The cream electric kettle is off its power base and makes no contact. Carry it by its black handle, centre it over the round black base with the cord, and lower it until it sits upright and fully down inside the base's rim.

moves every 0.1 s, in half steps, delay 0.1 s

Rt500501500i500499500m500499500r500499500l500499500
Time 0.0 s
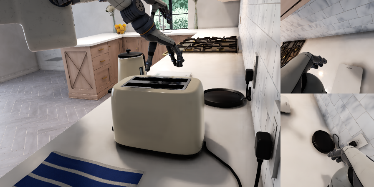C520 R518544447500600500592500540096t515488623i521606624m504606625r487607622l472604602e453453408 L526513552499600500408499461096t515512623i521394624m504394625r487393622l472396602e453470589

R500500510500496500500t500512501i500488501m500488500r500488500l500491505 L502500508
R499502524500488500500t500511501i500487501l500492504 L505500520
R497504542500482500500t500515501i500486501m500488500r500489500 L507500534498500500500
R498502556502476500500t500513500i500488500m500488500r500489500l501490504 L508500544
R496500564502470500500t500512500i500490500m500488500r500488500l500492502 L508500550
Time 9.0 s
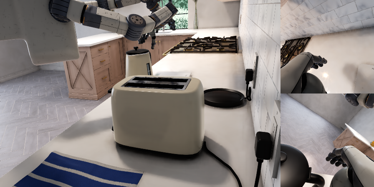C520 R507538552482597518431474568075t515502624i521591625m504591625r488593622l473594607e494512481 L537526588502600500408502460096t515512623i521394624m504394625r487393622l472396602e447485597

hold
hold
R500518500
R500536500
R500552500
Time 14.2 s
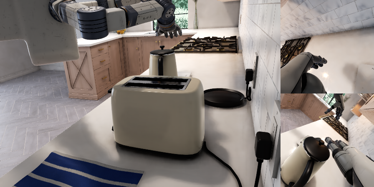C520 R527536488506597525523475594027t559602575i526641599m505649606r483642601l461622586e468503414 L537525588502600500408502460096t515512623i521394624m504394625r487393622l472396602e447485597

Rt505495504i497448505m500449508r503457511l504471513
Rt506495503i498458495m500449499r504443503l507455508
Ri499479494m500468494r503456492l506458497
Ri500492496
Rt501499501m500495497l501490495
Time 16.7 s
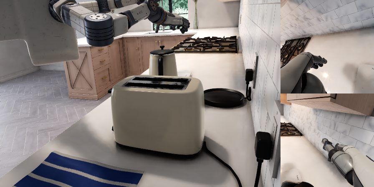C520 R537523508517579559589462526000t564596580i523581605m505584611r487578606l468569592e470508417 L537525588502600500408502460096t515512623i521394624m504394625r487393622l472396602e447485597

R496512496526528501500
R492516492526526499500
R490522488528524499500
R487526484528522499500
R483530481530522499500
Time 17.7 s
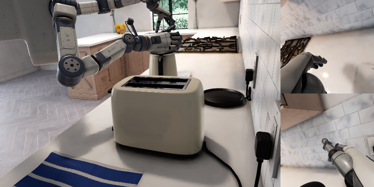C520 R531535500547541578587465466000t564596580i523581605m505584611r487578606l468569592e438541426 L537525588502600500408502460096t515512623i521394624m504394625r487393622l472396602e447485597

R473552459534510499500
R468556455536508499500
R468558453536506499500
R468556451534506499500
R468552453532504501500
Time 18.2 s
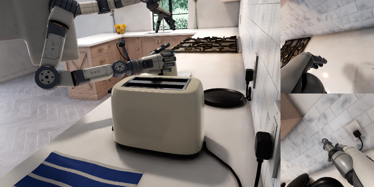C520 R523548488555514582583478448000t564596580i523581605m505584611r487578606l468569592e414547440 L537525588502600500408502460096t515512623i521394624m504394625r487393622l472396602e447485597

R473546459528502501500
R479540465524500499500e486500512
R483530473518500499500
R487524478514500500500
R492514486510500500500
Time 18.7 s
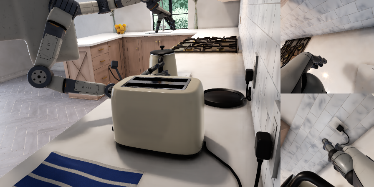C520 R517559477557493582582491443000t564596580i523581605m505584611r487578606l468569592e407547445 L537525588502600500408502460096t515512623i521394624m504394625r487393622l472396602e447485597

hold
R500502500
hold
hold
hold
R506498514
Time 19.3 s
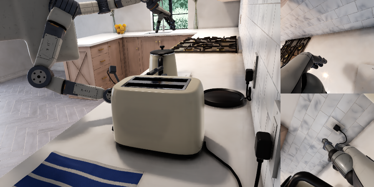C520 R516561476557489582582494443000t564596580i523581605m505584611r487578606l468569592e407547445 L537525588502600500408502460096t515512623i521394624m504394625r487393622l472396602e447485597

R515496527
R521494541
R526492551
R528492557
R528492555
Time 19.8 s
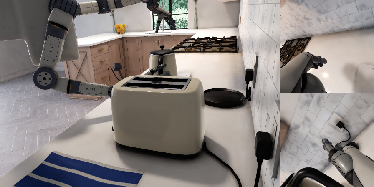C520 R520560484557489582582494443000t564596580i523581605m505584611r487578606l468569592e410550449 L537525588502600500408502460096t515512623i521394624m504394625r487393622l472396602e447485597

R520494549
R507496542
R495498532
R485500525
R481502519
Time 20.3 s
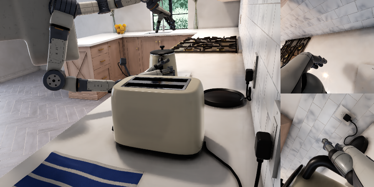C520 R524558497557489582582494443000t564596580i523581605m505584611r487578606l468569592e413553458 L537525588502600500408502460096t515512623i521394624m504394625r487393622l472396602e447485597

R482502515500498500500
R486500508500492500500
R490500504500486502500
R492500500502478502500l500499499
R490500496502472500500
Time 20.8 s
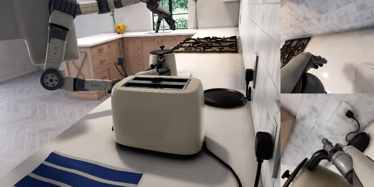C520 R520559500552490585585494447000t564596580i523581605m505584611r487578606l468569591e412552455 L537525588502600500408502460096t515512623i521394624m504394625r487393622l472396602e447485597

R490502496500470500500
R492500494500472500500
R490500492500476500500
R490500490500482500500e519484467
R494500494500490500500e508492486
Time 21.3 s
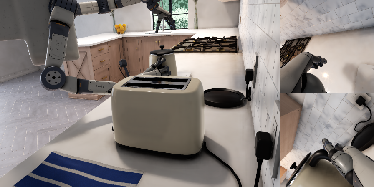C520 R516559499529490595595494470000t564596580i523581605m505584611r487578606l468568591e420547437 L537525588502600500408502460096t515512623i521394624m504394625r487393622l472396602e447485597

hold
hold
R500500498i499487493m500485492r500487492
hold
Ri500488492m500486492r500487492
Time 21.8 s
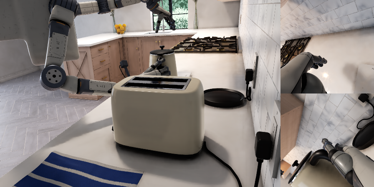C520 R515559499524490596597494475000t564596580i523578604m505581609r487576604l468568591e421546435 L537525588502600500408502460096t515512623i521394624m504394625r487393622l472396602e447485597

Ri500492494m500488490r501489490
Ri500501501m500490490r501490490
Rm500491489r500492490
Rm500493489r500493489
Ri500498498m500499498r500499499l501496497
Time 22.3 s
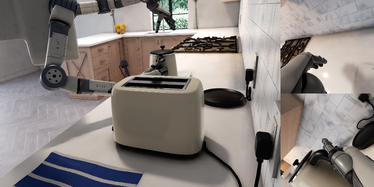C520 R515559499525490596597494475000t564596580i522568599m505560593r488556588l468568591e421546435 L537525588502600500408502460096t515512623i521394624m504394625r487393622l472396602e447485597

Rt499500500m500499498r500499499l501495496
Rt497501500i500496497m500499498r500499498
Rt496502500i500496496r500498497l500496498
Rt495502499i500495496m500498496r500498497l500496497
Rt495502499i500495495m500498496r500498496l500496497
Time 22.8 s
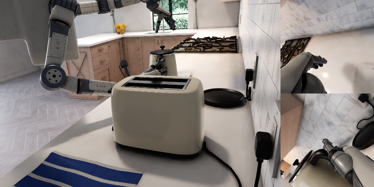C520 R515559499525490596597494475000t562597579i522565596m505556588r488553583l469563587e421546435 L537525588502600500408502460096t515512623i521394624m504394625r487393622l472396602e447485597

Rt496502499i500495495m500498496l501496497
Rt497501499m500498496r500498497
Rt500501500i500497497m500498496r500499497
Rt503499501i500497496m500498496r500499497l500498499
Rt506497502m500498496r500499497
